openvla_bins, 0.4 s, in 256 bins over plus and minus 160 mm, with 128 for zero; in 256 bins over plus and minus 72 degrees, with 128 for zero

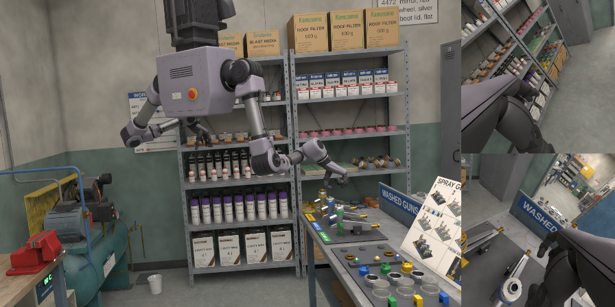R 472 160 1664, 5 99 13, 99 -7 10, 29, tips 15 16 108, 24 76 109, 5 43 74, -11 40 66, -27 38 60. L -152 -40 2106, 8 99 13, -61 15 -78, 96, tips 15 12 123, 26 -105 124, 5 -106 125, -16 -106 122, -40 -102 103. Base. Camera 583, -8 -99 -13

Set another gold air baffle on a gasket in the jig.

148 148 56 129 143 130 77 128 128 128 128 128 128 128 128 128 128 128 128 128 128 128 128 128 128 128 128 128 255 128 128 128 128 128 128 128 128 128 128 128 128 128 128 128 128 128 128
